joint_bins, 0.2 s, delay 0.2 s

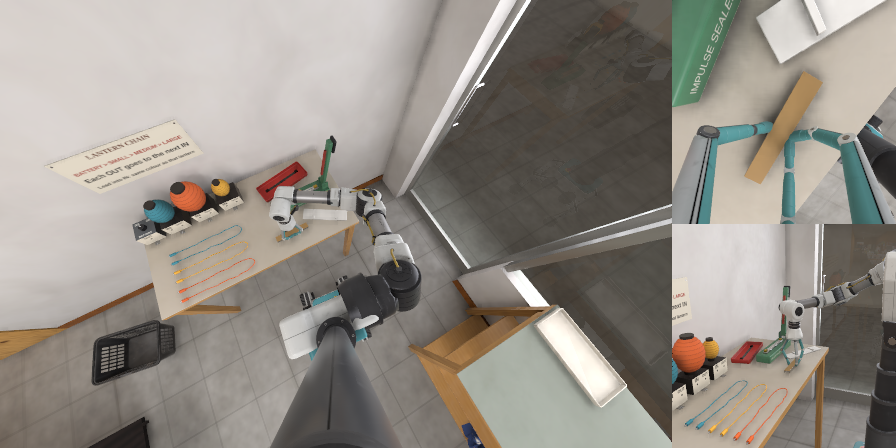R joints 59 18 -78 86 -120 88 59, 466 44 13, 0 1 -100, -99 -10 0, 19, tips 0 -24 198, 4 11 194, -3 11 193. Torso joints 482. Base. Camera 30 -26 1131, 33 -13 -93, -38 -93 0

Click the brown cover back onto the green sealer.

129 128 129 129 129 129 128 52 128 127 129 128 127 127 128 127 128 128 128 128 128
